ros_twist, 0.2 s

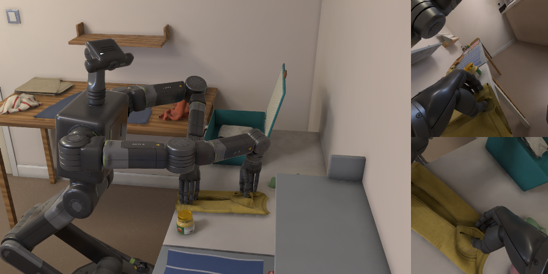R 573 32 35, 0 -45 -89, -22 87 -44, 29, tips 15 24 125, 21 68 125, 4 68 125, -13 67 122, -27 69 109. L 353 -31 26, -1 -37 -93, -6 93 -37, 29, tips 15 -25 124, 21 -68 125, 4 -69 125, -12 -68 122, -28 -68 109. Base. Camera 636 -1375 951, -13 89 -44, 99 15 0

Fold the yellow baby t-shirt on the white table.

right_twist: {linear: {x: 0.000, y: 0.000, z: 0.000}, angular: {x: 0.00, y: 0.00, z: 0.00}}
right_gripper: {position: 0.027}
right_thumb: {thumb_x: 0.000, thumb_y: 0.000, thumb_z: 0.000}
right_index: {index_x: 0.000, index_y: 0.000, index_z: 0.000}
right_middle: {middle_x: 0.000, middle_y: 0.000, middle_z: 0.000}
right_ring: {ring_x: 0.000, ring_y: 0.000, ring_z: 0.000}
right_little: {little_x: 0.000, little_y: 0.000, little_z: 0.000}
left_twist: {linear: {x: 0.000, y: 0.000, z: 0.000}, angular: {x: 0.00, y: 0.00, z: 0.00}}
left_gripper: {position: 0.027}
left_thumb: {thumb_x: 0.000, thumb_y: 0.000, thumb_z: 0.000}
left_index: {index_x: 0.000, index_y: 0.000, index_z: 0.000}
left_middle: {middle_x: 0.000, middle_y: 0.000, middle_z: 0.000}
left_ring: {ring_x: 0.000, ring_y: 0.000, ring_z: 0.000}
left_little: {little_x: 0.000, little_y: 0.000, little_z: 0.000}
cmd_vel: {linear: {x: 0.000, y: 0.000}, angular: {z: 0.00}}
